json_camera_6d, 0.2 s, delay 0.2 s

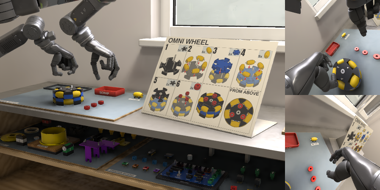R -140 -69 1370, 1 98 22, 99 -3 10, 30, tips 15 24 125, 23 69 125, 6 70 126, -10 40 66, -22 39 60. L -304 -73 1467, 2 97 24, -77 17 -62, 12, tips 17 -27 106, 18 -64 107, 7 -44 74, -10 -40 66, -21 -39 59. Base. Camera 361, -1 -98 -22
{"right": {"position": [-0.140, -0.069, 1.370], "rotation": [-0.106, -0.218, 0.970, 0.994, -0.028, 0.102], "gripper": 0.030, "thumb": [0.015, 0.024, 0.125], "index": [0.023, 0.069, 0.125], "middle": [0.006, 0.070, 0.126], "ring": [-0.010, 0.040, 0.066], "little": [-0.022, 0.039, 0.060]}, "left": {"position": [-0.304, -0.073, 1.467], "rotation": [0.639, 0.170, -0.750, -0.769, 0.168, -0.617], "gripper": 0.012, "thumb": [0.017, -0.027, 0.106], "index": [0.018, -0.064, 0.107], "middle": [0.007, -0.044, 0.074], "ring": [-0.010, -0.040, 0.066], "little": [-0.021, -0.039, 0.059]}, "base": [0.000, 0.000, 0.000]}

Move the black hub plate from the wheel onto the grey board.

{"right": {"position": [-0.128, -0.065, 1.343], "rotation": [-0.741, -0.147, 0.655, 0.672, -0.167, 0.722], "gripper": 0.030, "thumb": [0.015, 0.025, 0.124], "index": [0.023, 0.069, 0.125], "middle": [0.006, 0.069, 0.126], "ring": [-0.010, 0.040, 0.066], "little": [-0.022, 0.039, 0.059]}, "left": {"position": [-0.296, -0.058, 1.458], "rotation": [0.619, 0.175, -0.766, -0.785, 0.163, -0.598], "gripper": 0.013, "thumb": [0.017, -0.028, 0.106], "index": [0.018, -0.066, 0.108], "middle": [0.006, -0.044, 0.075], "ring": [-0.010, -0.040, 0.066], "little": [-0.021, -0.039, 0.060]}, "base": [0.000, 0.000, 0.000]}
